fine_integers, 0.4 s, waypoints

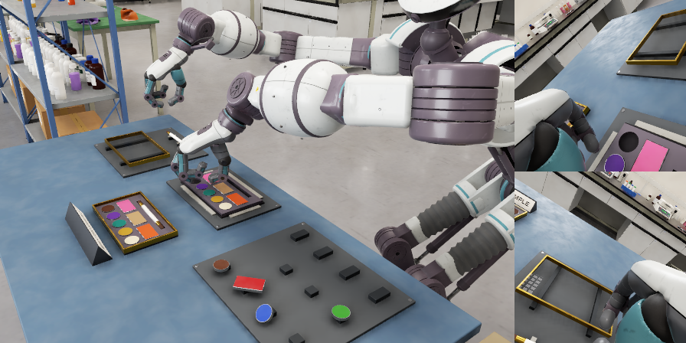R 872 -234 103, 1 1 -100, 95 32 2, 4, tips 24 41 133, 27 75 135, 8 54 93. L 794 125 27, 2 0 -100, -99 12 -2, 16, tips 24 -33 133, 26 -84 135, 8 -54 93. Camera 834 1115 554, -15 -88 -45, -98 17 0
87173,-23434,10263,18258,25482,217,362,2430,4089,13339,2670,7535,13537,848,5447,9300,79434,12512,2741,-20681,23445,-194,1608,2432,-3251,13327,2570,-8364,13514,841,-5434,9274

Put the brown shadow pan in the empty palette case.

87154,-23360,10299,18253,25476,207,412,2420,4080,13338,2706,7551,13570,845,5510,9310,78679,29040,4692,-22223,21973,-119,1617,2450,-3303,13262,2522,-8364,13595,842,-5437,9289
